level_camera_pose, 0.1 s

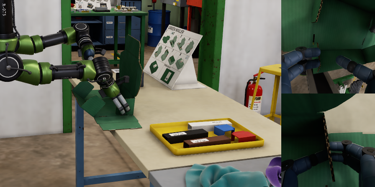R -46 564 1778, 49 85 17, 33 0 -95, 0, tips 0 -4 124, 12 9 131, -12 10 132. L -199 482 1976, 18 92 -36, 31 -40 -86, 26, tips 0 22 129, 12 -21 131, -12 -21 130. Base. Camera 1384, 1 26 96, 100 -3 0
R488641695549585517533500405000t500500500i500500500m500500500 L450620744518592464531460414026t500500500i500500500m500500500 B500500500

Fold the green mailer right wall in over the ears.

R488642694548586517533500406000t500510495i500487495m500483488 L453620740522593470536464414026i500499500m500501500
